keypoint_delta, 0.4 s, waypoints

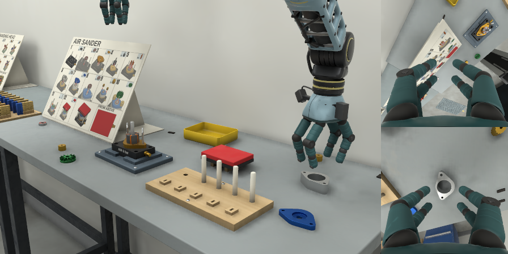R 269 306 788, -1 100 0, 91 1 40, 52, tips 19 -34 131, 19 34 131, -19 34 131, -19 -33 131. L -210 42 1179, 0 100 0, -9 0 -100, 28, tips 18 22 131, 19 -22 131, -19 -22 131, -19 22 131. Base. Camera 1258, 0 29 96, 100 1 0

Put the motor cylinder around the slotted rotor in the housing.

R495552504509502504500500502t500501500i500500500m500500500r500500500 L500500500499500496500500505t500499499i500500499m500500500r500500500 B500500500
